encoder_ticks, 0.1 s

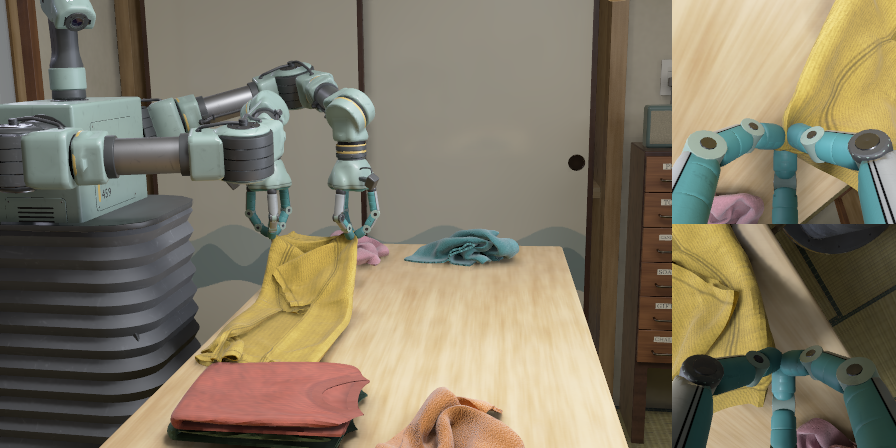R joints 89 -10 -81 95 -133 122 128, 357 152 950, 0 1 -100, -43 91 0, 0, tips 0 -10 144, 5 2 142, -6 3 143. L joints 107 30 -109 94 -104 94 -83, 526 154 950, 0 0 -100, -42 -91 0, 3, tips 0 11 143, 8 -3 142, -8 -4 142. Torso joints 324. Base. Camera 811 -1388 1290, -20 96 -20, 98 20 -3
3060,1934,1123,3134,534,3440,3502,0,0,-10,144,5,2,142,-6,3,143,3267,2393,805,3121,861,3117,1105,3,0,11,143,8,-3,142,-8,-4,142,324,0,0,2048

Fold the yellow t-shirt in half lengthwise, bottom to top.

3090,1967,1147,3171,560,3465,3498,11,0,7,133,-14,-7,128,15,-9,127,3293,2361,819,3104,881,3147,1105,4,0,-3,135,-11,7,128,12,7,128,324,0,0,2048
